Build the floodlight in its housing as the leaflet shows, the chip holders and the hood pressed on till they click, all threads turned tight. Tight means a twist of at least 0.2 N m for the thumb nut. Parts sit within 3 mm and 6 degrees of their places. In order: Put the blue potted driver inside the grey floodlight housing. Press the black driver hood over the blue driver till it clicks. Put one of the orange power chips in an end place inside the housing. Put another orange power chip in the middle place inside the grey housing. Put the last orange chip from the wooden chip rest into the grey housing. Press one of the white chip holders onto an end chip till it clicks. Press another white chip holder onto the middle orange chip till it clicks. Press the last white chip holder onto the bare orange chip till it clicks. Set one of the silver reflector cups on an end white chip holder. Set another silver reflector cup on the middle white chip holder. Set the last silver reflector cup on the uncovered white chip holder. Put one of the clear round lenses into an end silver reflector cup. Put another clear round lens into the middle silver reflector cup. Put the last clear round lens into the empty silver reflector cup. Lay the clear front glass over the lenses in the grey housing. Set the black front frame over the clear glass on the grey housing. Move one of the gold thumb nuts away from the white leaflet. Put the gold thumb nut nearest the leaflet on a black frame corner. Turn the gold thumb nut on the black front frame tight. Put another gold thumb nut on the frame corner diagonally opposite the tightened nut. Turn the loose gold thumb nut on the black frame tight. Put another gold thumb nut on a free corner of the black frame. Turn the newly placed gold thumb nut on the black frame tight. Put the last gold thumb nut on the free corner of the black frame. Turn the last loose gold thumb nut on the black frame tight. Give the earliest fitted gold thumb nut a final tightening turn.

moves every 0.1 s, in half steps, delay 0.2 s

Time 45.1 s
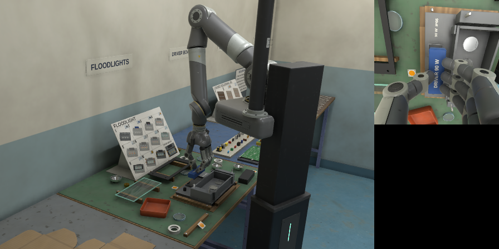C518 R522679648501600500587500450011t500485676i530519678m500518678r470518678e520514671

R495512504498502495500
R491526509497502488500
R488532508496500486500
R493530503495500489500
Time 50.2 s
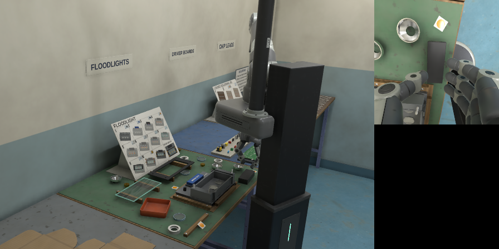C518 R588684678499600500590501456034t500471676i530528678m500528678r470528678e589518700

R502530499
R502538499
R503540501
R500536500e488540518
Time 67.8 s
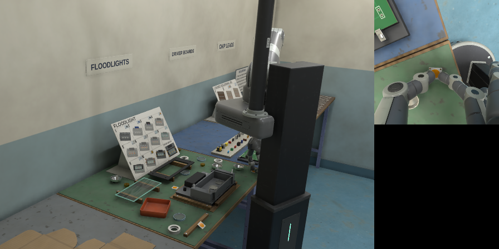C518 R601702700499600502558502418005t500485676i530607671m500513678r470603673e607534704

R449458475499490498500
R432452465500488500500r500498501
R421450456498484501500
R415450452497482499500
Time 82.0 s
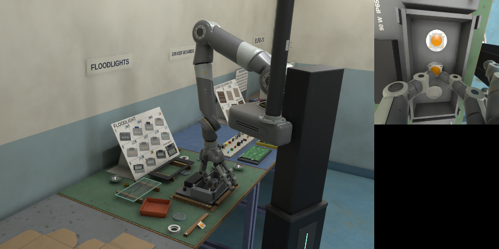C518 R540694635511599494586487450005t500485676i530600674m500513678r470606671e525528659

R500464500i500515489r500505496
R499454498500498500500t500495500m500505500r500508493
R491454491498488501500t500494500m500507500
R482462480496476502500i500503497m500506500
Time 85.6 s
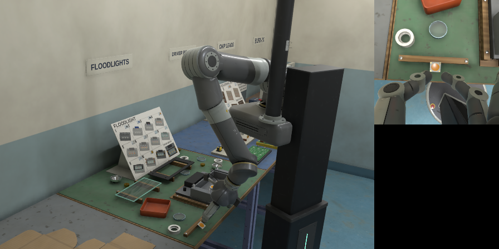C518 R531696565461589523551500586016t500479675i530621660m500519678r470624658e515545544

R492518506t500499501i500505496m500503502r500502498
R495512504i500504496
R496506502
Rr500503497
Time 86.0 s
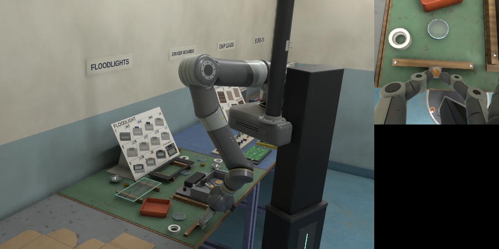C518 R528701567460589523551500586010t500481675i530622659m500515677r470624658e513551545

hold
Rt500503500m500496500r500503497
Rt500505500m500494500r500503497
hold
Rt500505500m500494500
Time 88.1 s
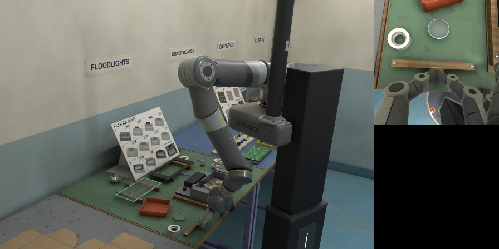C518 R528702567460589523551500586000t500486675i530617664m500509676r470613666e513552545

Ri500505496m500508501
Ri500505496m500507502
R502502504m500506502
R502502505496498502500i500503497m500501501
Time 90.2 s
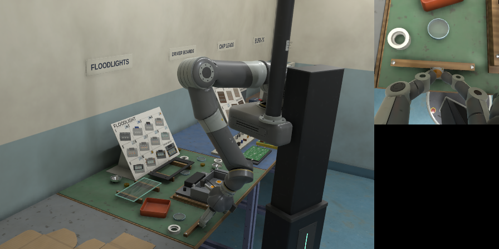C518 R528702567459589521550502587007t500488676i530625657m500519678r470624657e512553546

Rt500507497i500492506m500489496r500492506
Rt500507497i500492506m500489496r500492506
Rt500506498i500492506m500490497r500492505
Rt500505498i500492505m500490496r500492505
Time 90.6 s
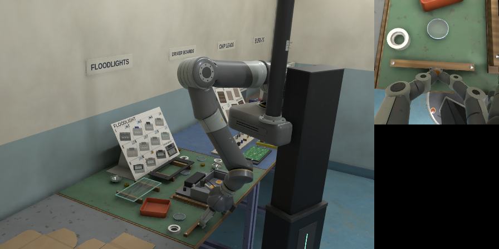C518 R528702568459589522550502587000t500491674i530618663m500512676r470616663e512553546

Ri500492505r500492505
Ri500492505r500492505
Ri500492505r500492505
R499502498494500492500t500506498i500492504r500492505
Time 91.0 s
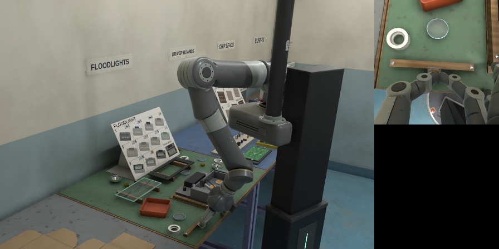C518 R528702568459589522550502587000t500492674i530608669m500511676r470610668e512553546

R499504498487500482500r500492505
R498504501482500475500i500496502r500492505
R496506502481502471500i500496502m500490496r500492504
R496508502479502468500r500492504
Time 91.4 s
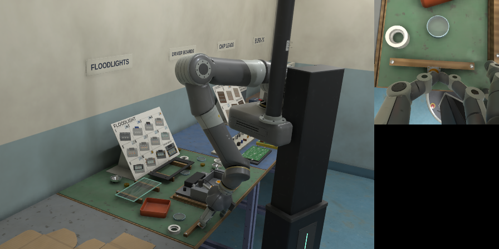C518 R528702568466592519550501587000t500493674i530599675m500511676r470606671e509550552

R495508502479500468500
R495508502482500469500r500495502
R494508501484500474500
R496502500491500484500
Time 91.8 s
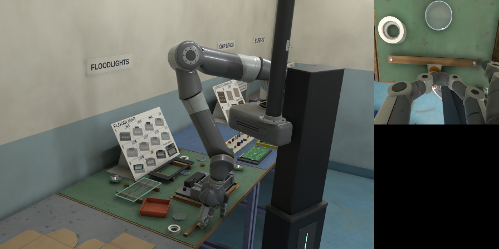C518 R529702567487599505550502586000t500494673i530595676m500512676r470597675e502542573

R496496502495500494500t500503499m500491497r500501500
R500488500t500499500i500506497m500495498r500508497
R502478499t500491501i500517491m500503500r500520489
R502476499t500485502i500522486m500508502r500517490
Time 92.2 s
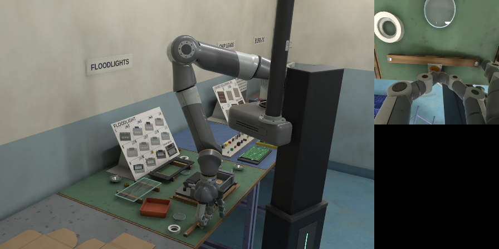C518 R528702567499600498551503586000t500493674i530595676m500512676r470594676e500539583

R500480500t500486502i500518488m500509502r500518488
R500488500t500490501i500513490r500515489
Ri500510492r500512491
Ri500507494
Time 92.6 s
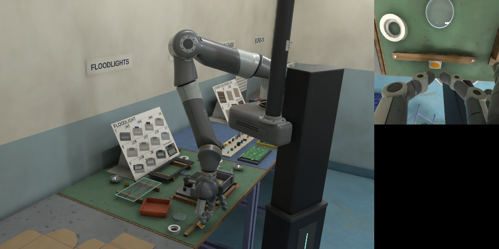C518 R528697567499600497551503586012t500482676i530614665m500517678r470613666e502534583

R500500500m500501500
hold
hold
R494504501504500498500t500494500m500506500
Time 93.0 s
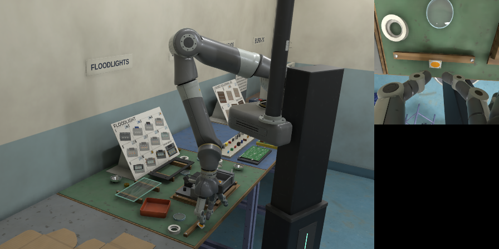C518 R528697567499600497551503586020t500477676i530624657m500521678r470624658e502534583

R487508499505500498500
R487512499t500494500
R491516504502500499500
R496518506
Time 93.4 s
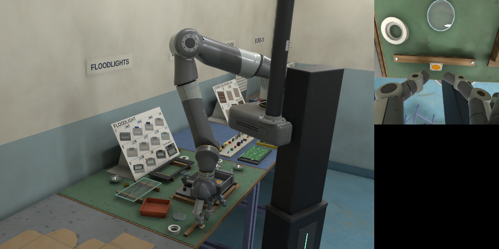C518 R526698567500600500551500586029t500473676i530625657m500525678r470624658e503533580

R498518501
R499514498
R500512500
hold
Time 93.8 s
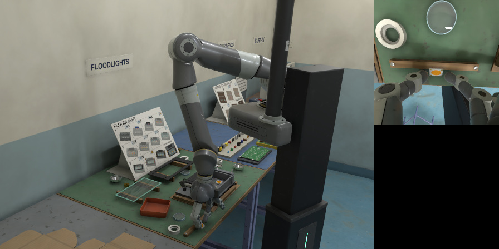C518 R525702567501600500551500586032t500471676i530625657m500527678r470624658e502537579

hold
Rt500505500m500495500
hold
Rm500495500
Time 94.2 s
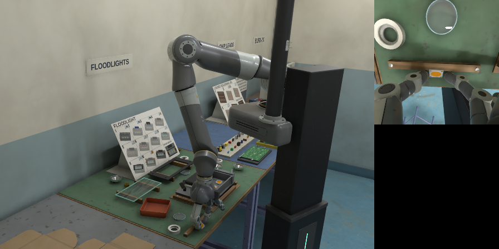C518 R525703568500600500551500586032t500471676i530625657m500527678r470624658e501539579

Rt500505500m500495500
Rt500505500m500495500
Rm500495500
Rt500501500i500500501m500497499
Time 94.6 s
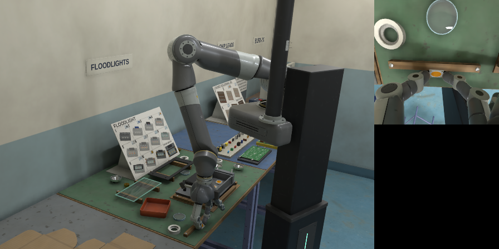C518 R525703567500600500551500586023t500475676i530625657m500521678r470624658e501539579

Rt500504498i500496504m500492497r500498501
R502502499i500493506r500496504
R505500498t500506498i500493506m500491497r500495505
R507498497i500495504r500497503
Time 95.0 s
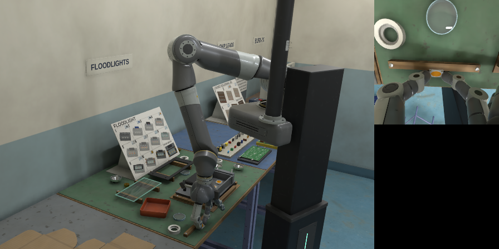C518 R526703567500600500551500586020t500476676i530623658m500519678r470622660e501538579

R510500493m500495499r500497502
R508500494t500501500m500500501r500499501
Rt500497501i500503498m500504501r500502498
Rt500492501i500507494m500512501r500505496
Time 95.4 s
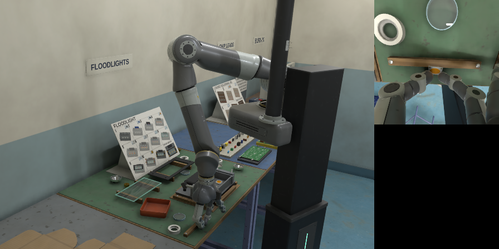C518 R527703566500600500551500586008t500481674i530614666m500513676r470616664e501539578

Rt500492501i500506495m500511501r500506495
Ri500508493r500506495
Ri500506495m500504501
Ri500505496r500502498
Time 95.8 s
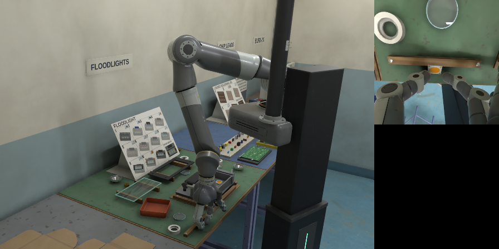C518 R527703566500600500551500586025t500475675i530619662m500523677r470622660e502539578

Rt500499500
hold
Rr500502498
Rr500503497
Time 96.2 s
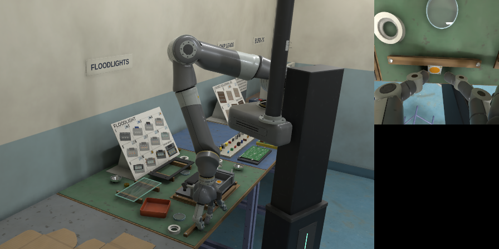C518 R527703566500600500551500586029t500473676i530624657m500525678r470622659e501539578

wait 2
R500486500498500501500r500504496
R497474503495500502500t500504500m500496500r500503497e504476523
R491472509m500495500e505470522
R483478512t500504500m500495500e507474515
R475488513t500504500m500495500r500503497
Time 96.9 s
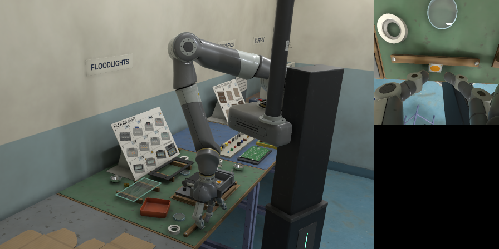C518 R527700566499600498551502586028t500473676i530624657m500525678r470622659e502536580

R476498515t500504500m500495500
R482504513t500504500m500495500
R486510508t500504500m500495500
R493516503t500504500m500495500
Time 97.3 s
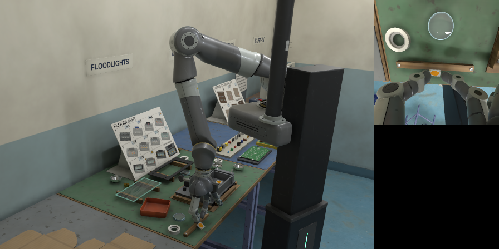C518 R523697569499600498551502586017t500478676i530624657m500518678r470621660e503532584

R498516501t500504501m500495500
R509510496t500504501m500494500
R517504490t500504500m500494500
R521506488t500505500
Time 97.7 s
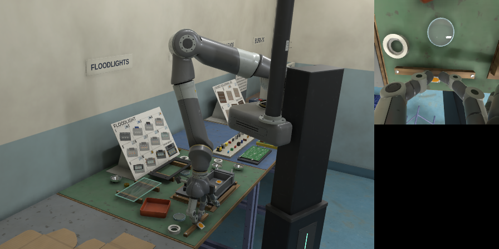C518 R521700570500600498551502586008t500482676i530624657m500513678r470621661e502535585

R519510489t500505500
R516514491t500505500
R515518493t500504500
R515520495t500502499m500495498r500503497
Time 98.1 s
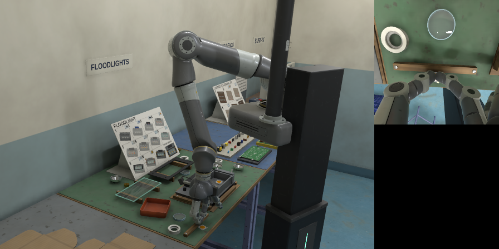C518 R524700569499600498551503586000t500487676i530624657m500507678r470621661e501536584

R515522495t500504498i500497503m500491496r500500499
R515518495t500506497i500492507m500488495r500496503
R514508498i500491508
R504490498t500502499i500495504m500494497r500502498
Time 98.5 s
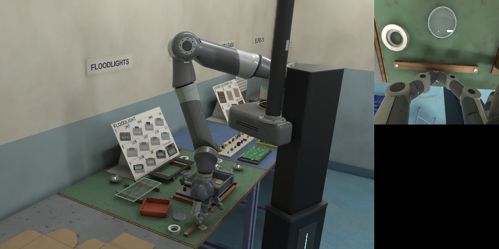C518 R524700568497600498551504586000t500489674i530624658m500508678r470620662e501537584

R502474499t500494500i500503497m500506499
R504476498t500489501i500508493m500513501r500513489
R504482498i500508493m500514501
R499490498t500492501
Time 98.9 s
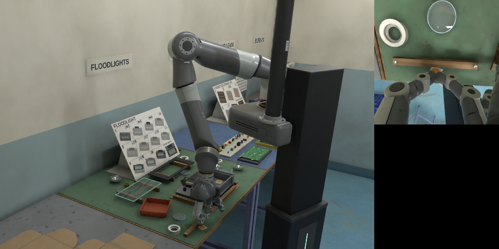C518 R526699567499600498551502586000t500487675i530617664m500507677r470613667e502536583

R500496500r500505496
Rr500504497
Rr500502498
hold
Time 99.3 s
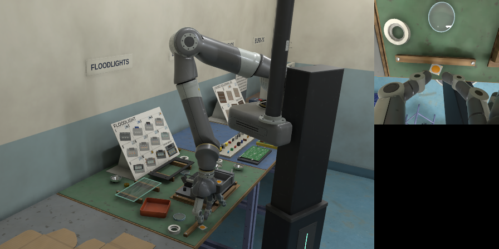C518 R526697567499600498551502586020t500478676i530624657m500521678r470623659e503533582

hold
R503504497500518500500r500502498
R506506495500536500500
R506508495501538502500
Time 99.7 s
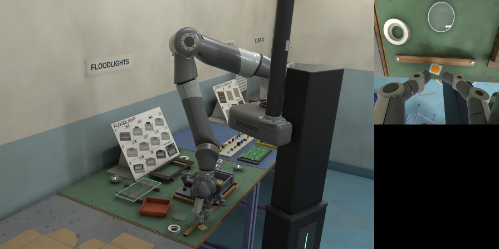C518 R526697567499600498551502586021t500477676i530624657m500521678r470623659e503533582

R507512497501532502500e490520513
R504518498500518500500e492524506
R502524499e491528504
R500522500e493524503
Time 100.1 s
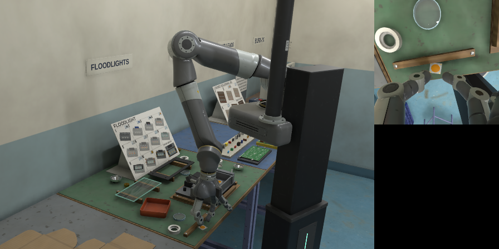C518 R528699566498600498571502570021t500477676i530624657m500521678r470623659e501537586

R501516502t500505500m500496500r500502498e495520504
Rm500495500e498512505
hold
R497504499t500506500m500495500
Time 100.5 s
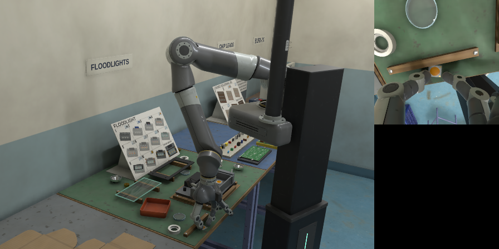C518 R528703566499600499573502569021t500477676i530624657m500521678r470623659e499542586

Rt500505500m500495500
Rt500505500m500495500
Rt500506500m500495500
Rt500506500m500495500
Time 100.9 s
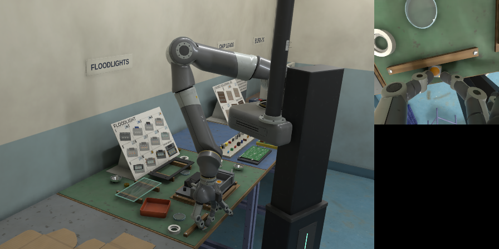C518 R528703566499600498573502569010t500483676i530624657m500516678r470622660e499542587

Rt500506500m500495500
Rt500503498m500496498
Rt500507497i500495504m500491496r500500499
Rt500510495i500493506m500486493r500496503
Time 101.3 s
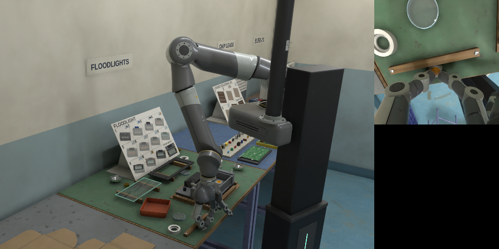C518 R528703566498600498573503569004t500485677i530624657m500513679r470622660e499542587

Rt500511495i500493506m500485493r500492506
Ri500492506r500493505
Ri500492506r500496503
Ri500492506r500499501
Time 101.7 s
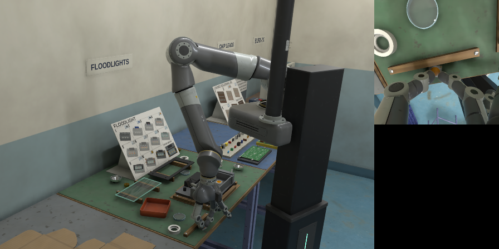C518 R528703566498600498573503569005t500485676i530618662m500513678r470612667e499542587

Ri500492505
Ri500492505r500501499
Ri500492505e497508512
Ri500492505e493518538
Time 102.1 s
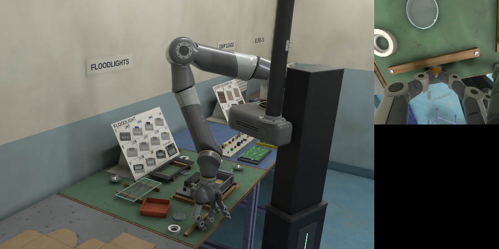C518 R528703566498600498573503569005t500485676i530608669m500513678r470608670e499542587

Ri500492504r500497502e492522550
Ri500495502r500495503e493526553
Re494524555
Ri500497501r500498501e496526559
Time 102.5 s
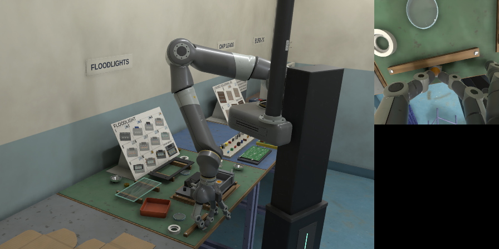C518 R528703566498600498573503569005t500485676i530599675m500513678r470607671e498544594

Ri500497501r500498501e498532560
Re501536561
Re503536565
Rr500498501e507544569
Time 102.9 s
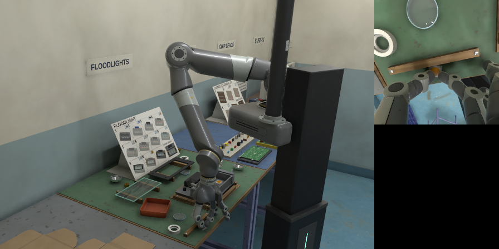C518 R528703566498600498573502569005t500485676i530596676m500513678r470603673e497549606

Re510548572
Re512546567
Re515546563
R501500502r500498501e513538553
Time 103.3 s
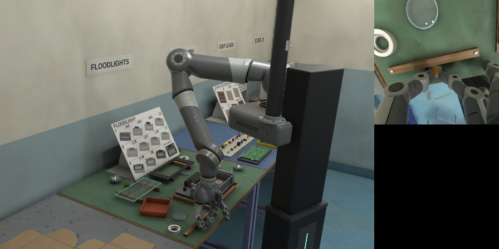C518 R528703566498600498573502569005t500485676i530595676m500513678r470601674e498557621

R501488502e510512528
R499474498
R501460497
R500456504500506500500
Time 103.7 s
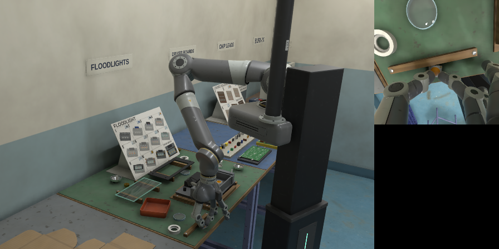C518 R528701566498600498573502569005t500485676i530595676m500513678r470600675e501563631

R494462516500516500500
R490468526500526500500
R489466538499532498500
R489464549499536498500
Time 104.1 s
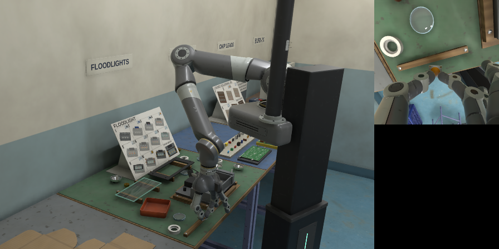C518 R527692568498600499578502562005t500485676i530595676m500513678r470600675e502554633

R492466556500540500500e540464561
R496470559499544498500e546466565
R497474563499546498500e550468563
R498478564502546499500e549468561
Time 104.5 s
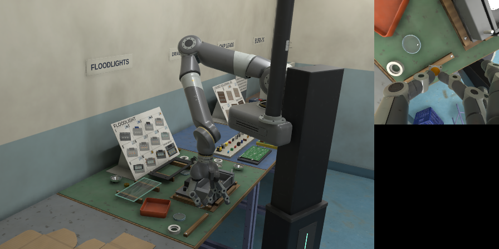C518 R525685579499600499593502537005t500485676i530595676m500513678r470600675e509546645

R503482566502548499500
R505486566499548498500
R506488567499546498500e554466542
R511492568502544499500
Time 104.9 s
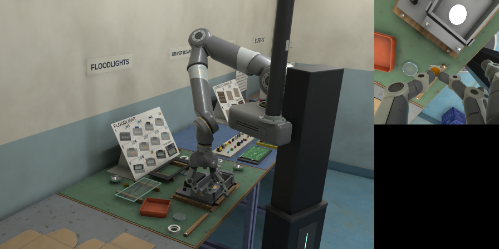C518 R525680593499600499600501501005t500485676i530595676m500513678r470600675e521539659

R512496567502542499500
R514500566502538499500
R519506566502534499500
R523510557502528499500
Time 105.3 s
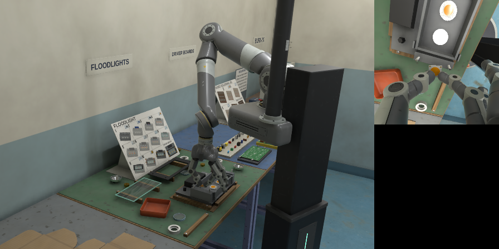C518 R527679608500600499595500468005t500485676i530595676m500513678r470600675e533533669

R522514545502520499500
R520514530500512500500
R516512517
R510508509
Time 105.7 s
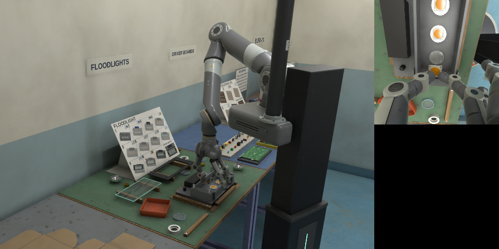C518 R532681620500600500587500451005t500485676i530595676m500513678r470600675e544532677

R503504503
hold
hold
R497518503497500493500e487508495
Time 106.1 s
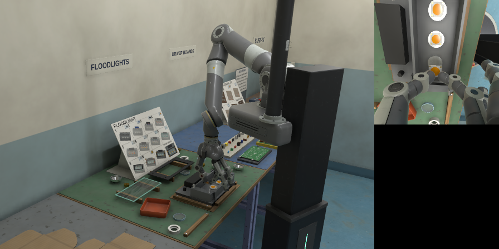C518 R534683621500600500587500450005t500485676i530595676m500513678r470600675e547534679

R494536507493500485500e470516487
R494542505491500484500e468524488
R495540502492500488500e475528494
R498530501
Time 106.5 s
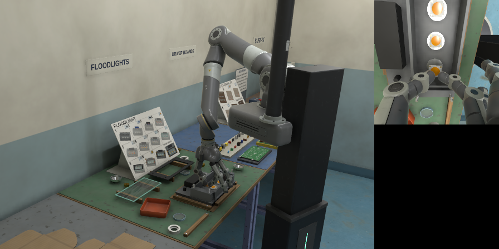C518 R533688622507600497586493450005t500485676i530595676m500513678r470600675e544536678

R502520499499500498500
hold
R500502500
hold
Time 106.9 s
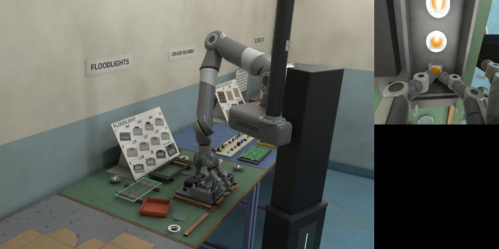C518 R533694622511599494586487450005t500485676i530595676m500513678r470600675e540541677

hold
Rt500510496i500503499m500487494r500501499
Rt500505498i500513493m500493497r500511493
Rt500500499i500521488m500500499r500520487
Rt500498500i500526483m500503500r500521485
Rt500497500r500515489
